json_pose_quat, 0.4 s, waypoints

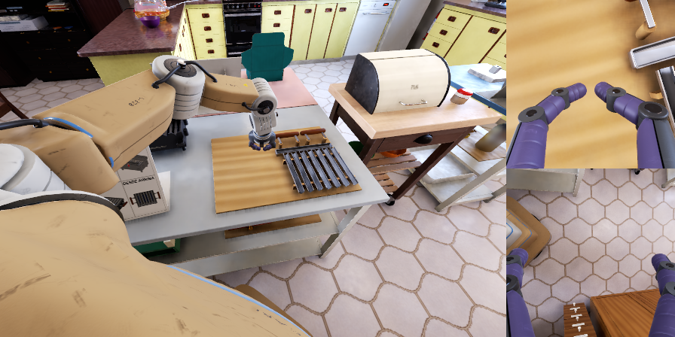R 246 -376 434, 42 11 -90, 64 -74 21, 126, tips 0 -74 146, 0 74 147. L 573 339 80, 38 22 -90, 50 -87 0, 8, tips 0 12 146, 0 -12 147. Base. Head 34 49. Camera 81 45 611, 54 37 -75, 56 -83 0
{"right": {"position": [0.246, -0.376, 0.434], "rotation": [0.027, 0.905, 0.362, 0.221], "gripper": 0.126, "thumb": [0.000, -0.074, 0.146], "index": [0.000, 0.074, 0.147]}, "left": {"position": [0.573, 0.339, 0.080], "rotation": [0.059, -0.941, -0.253, -0.218], "gripper": 0.008, "thumb": [0.000, 0.012, 0.146], "index": [0.000, -0.012, 0.147]}, "base": [0.000, 0.000, 0.000], "head": [0.600, 0.850]}

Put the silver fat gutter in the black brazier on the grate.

{"left": {"position": [0.573, 0.338, 0.080], "rotation": [0.061, -0.940, -0.254, -0.218], "thumb": [0.000, 0.013, 0.146], "index": [0.000, -0.012, 0.146]}, "base": [0.039, -0.043, 0.062]}
